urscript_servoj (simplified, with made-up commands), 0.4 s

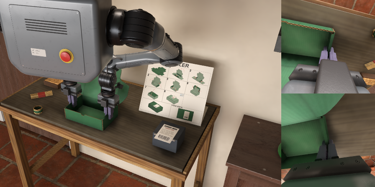R joints 56 19 -102 102 -72 -36 3, 285 -45 68, 1 1 -100, -21 -98 -1, 9. L joints 65 37 -110 106 -61 -29 -36, 332 170 70, 1 1 -100, 21 98 1, 9. Torso joints 572. Base. Camera -844 -468 927, 83 19 -52, 24 -97 2
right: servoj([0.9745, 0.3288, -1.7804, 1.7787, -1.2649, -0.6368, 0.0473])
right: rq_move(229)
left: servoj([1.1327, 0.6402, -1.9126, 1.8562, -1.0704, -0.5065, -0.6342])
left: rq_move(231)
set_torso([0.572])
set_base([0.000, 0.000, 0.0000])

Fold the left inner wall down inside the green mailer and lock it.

right: servoj([0.9654, 0.3334, -1.7884, 1.7659, -1.2421, -0.6431, 0.0247])
right: rq_move(255)
left: servoj([1.1081, 0.6472, -1.9250, 1.8216, -1.0157, -0.5056, -0.6882])
left: rq_move(232)
set_torso([0.570])
set_base([0.000, 0.000, -0.0001])
